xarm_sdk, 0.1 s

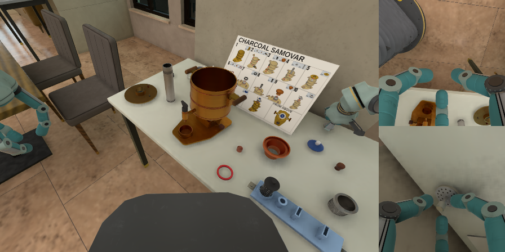R 601 -632 31, 35 -38 -86, 37 90 -25, 28, tips 0 -22 147, 19 11 147, -19 11 146. L 313 307 311, 0 0 -100, 14 99 0, 29, tips 0 23 146, 19 -11 146, -20 -11 147. Base. Camera 104 -2 566, 67 -1 -74, -2 -100 0
right.set_servo_cartesian([601.1, -632.4, 31.3, -163.7, 26.7, 165.3])
right.set_gripper_position(169)
right.move_thumb(0.0, -22.1, 147.0)
right.move_index(19.2, 11.0, 146.7)
right.move_middle(-19.1, 10.9, 146.5)
left.set_servo_cartesian([313.2, 307.3, 311.0, 179.7, -0.1, 172.0])
left.set_gripper_position(175)
left.move_thumb(0.0, 23.0, 146.4)
left.move_index(19.2, -11.2, 146.3)
left.move_middle(-19.6, -11.4, 146.7)
base.move(0.0, 0.0, 0.0)

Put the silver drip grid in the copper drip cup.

right.set_servo_cartesian([601.2, -633.0, 26.5, -163.7, 26.6, 165.2])
right.set_gripper_position(168)
right.move_thumb(0.0, -22.2, 147.0)
right.move_index(19.3, 10.6, 146.7)
right.move_middle(-19.3, 10.6, 146.4)
left.set_servo_cartesian([313.1, 307.6, 311.0, 179.8, -0.1, 172.0])
left.set_gripper_position(178)
left.move_thumb(0.0, 22.9, 146.4)
left.move_index(19.3, -11.4, 146.3)
left.move_middle(-19.9, -11.5, 146.8)
base.move(0.0, 0.1, 0.0)
